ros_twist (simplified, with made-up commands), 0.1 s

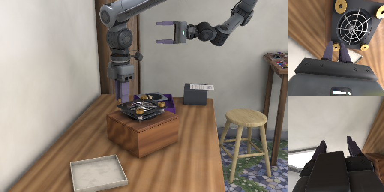R 505 -100 345, 95 33 0, 0 0 -100, 70. L 552 296 167, 0 0 -100, -77 63 0, 23. Base. Camera 219 1211 508, 25 -91 -33, -97 -26 -2

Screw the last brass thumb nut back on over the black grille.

right_twist: {linear: {x: 0.000, y: 0.000, z: 0.000}, angular: {x: 0.00, y: 0.00, z: 0.00}}
right_gripper: {position: 0.070}
left_twist: {linear: {x: 0.000, y: 0.000, z: -0.022}, angular: {x: 0.00, y: 0.00, z: 0.00}}
left_gripper: {position: 0.000}
cmd_vel: {linear: {x: 0.000, y: 0.000}, angular: {z: 0.00}}
